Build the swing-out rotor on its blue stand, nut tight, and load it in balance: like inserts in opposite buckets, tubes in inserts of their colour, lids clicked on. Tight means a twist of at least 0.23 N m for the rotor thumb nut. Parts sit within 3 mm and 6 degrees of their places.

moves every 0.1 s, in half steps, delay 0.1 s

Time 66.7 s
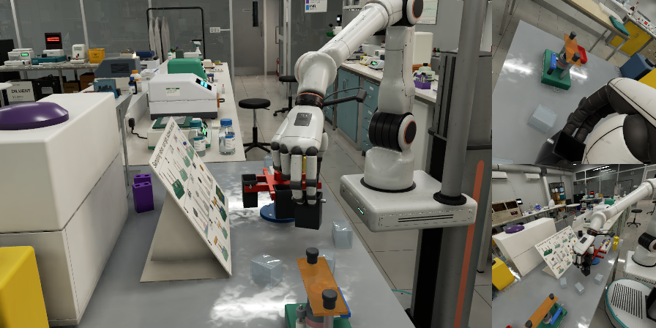C519 R533597484500600499459499409035t521537677i534592678m509594677r486558583l470558575e611500584

R493412539502538500500
R495412540502538500500t503519496r499502498l500501498
R495410540502538500500
R493412537504538501500
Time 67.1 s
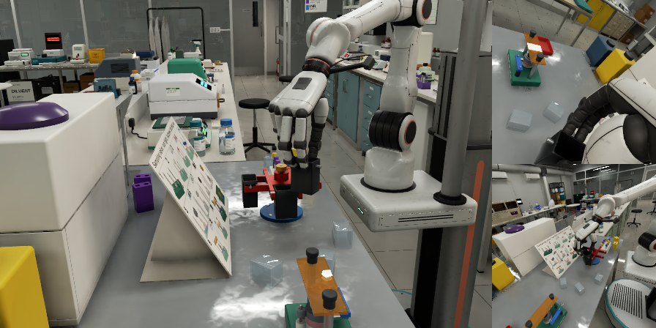C519 R532578492500600498435499424035t521537677i534592678m509594677r486559581l469559573e620501593

R493414537504538501500m499493498r500502499
R493420539504540499500
R493434539502538499500
R493452537502538500500
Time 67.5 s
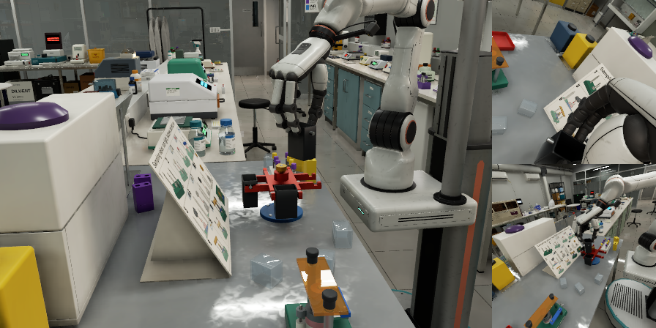C519 R530560501500600498414499449035t521537677i534592678m509594678r486561580l469559572e625502599

R495470538504538501500
R493486537504538499500
R493494537502538499500
R493498537502538500500
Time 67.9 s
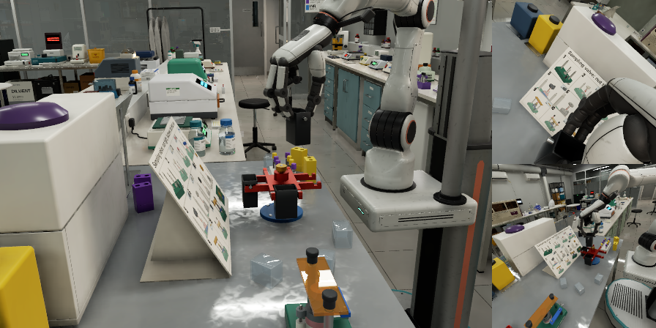C519 R528555509500600498403500476035t521537677i534592678m509594678r486561580l469559572e626503601

R493500537504538501500
R493500539504538499500
R493498539502538499500
R493498537502540499500
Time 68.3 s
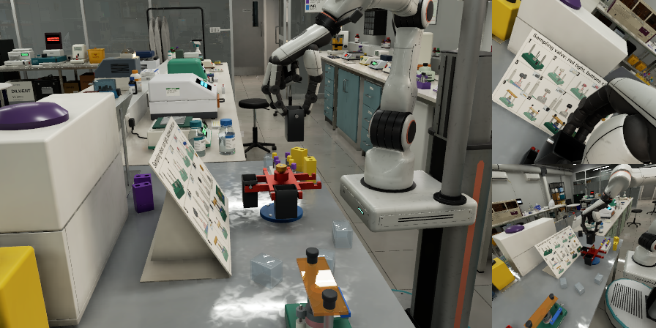C519 R527555516500600499400500501035t521537677i534592678m509594678r486561580l469559572e625503602

R493500537504540499500
R493502537504538499500
R493500537502538499500
R493500537502538499500
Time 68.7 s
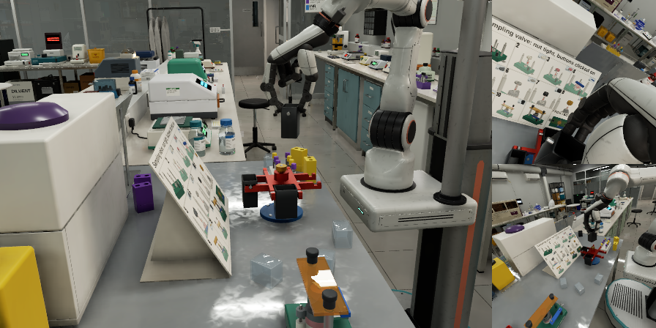C519 R526555525500600498406500534035t521537677i534592678m509594678r486561580l469559572e624502599

R493500537502538499500
R493506537504538499500
R493514539504540499500
R493524539502540499500
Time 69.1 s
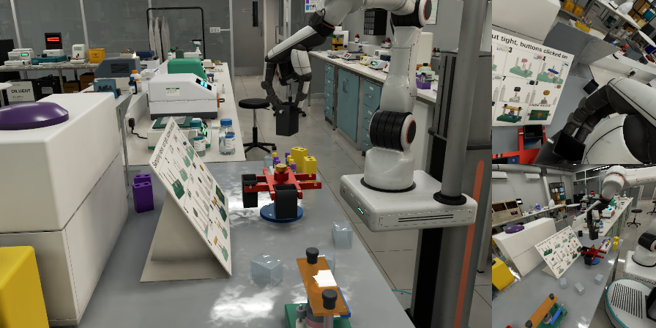C519 R524556532499600499417500556035t521537677i534592678m509594678r486561580l469559572e622502597

R493534537502538499500
R495542538502538499500
R495546540502540499500
R493548539502540499500
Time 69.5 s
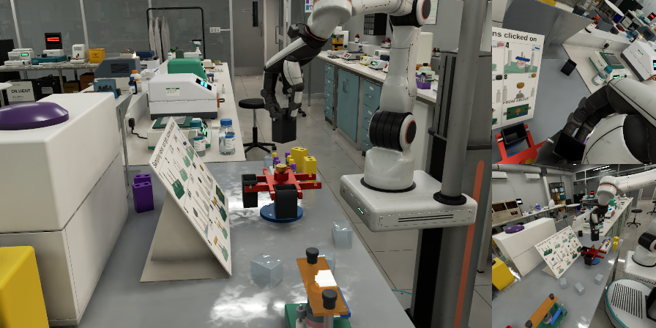C519 R523564540500600499437501578035t521537677i534592678m509594678r486561580l469559572e620501593

R493546539502538499500
R493546537502538499500
R495544538502538500500
R493544537502538500500
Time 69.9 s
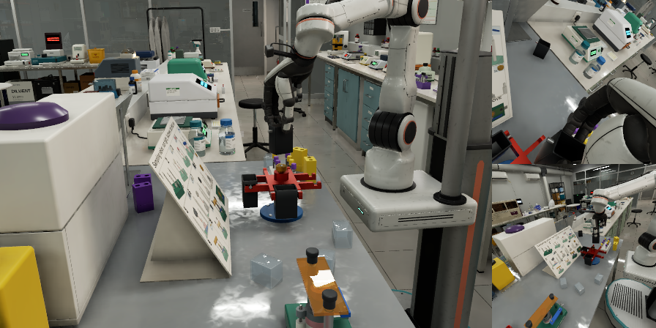C519 R521576549500600499466501594035t521537677i534592678m509594678r486561580l469559572e615500587

R495544538502538499500
R496540534500534498500
R496530526500524500500
R498516518502516500500
